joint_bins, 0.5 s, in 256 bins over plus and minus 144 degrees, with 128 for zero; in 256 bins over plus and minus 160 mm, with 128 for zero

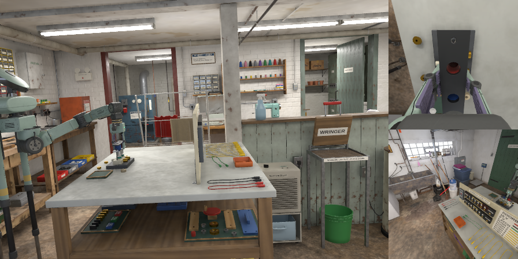R joints -49 108 79 89 72 101 52, 755 20 982, 0 0 -100, 100 -9 0, 41. Torso joints 616. Base. Camera 1144 -1888 1316, 5 99 -13, 100 -6 -6

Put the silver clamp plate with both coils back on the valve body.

128 127 129 129 129 127 128 71 128 128 128 128
